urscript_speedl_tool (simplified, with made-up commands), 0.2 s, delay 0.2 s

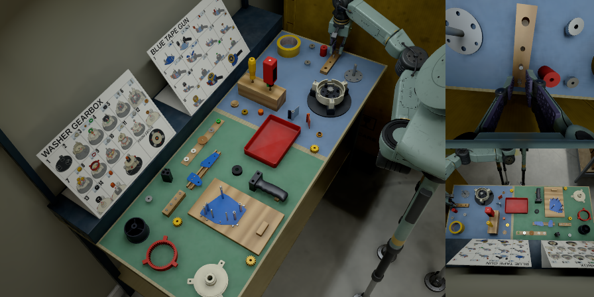R 369 1298 1458, 0 100 0, -87 0 49, 22. Base. Camera 1343, -8 80 59, 100 10 0

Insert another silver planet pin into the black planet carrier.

speedl(in_tool([0.000, 0.000, 0.002, 0.00, 0.00, 0.00]), a=5)
rq_move(255)
set_base([0.000, 0.000, 0.00])
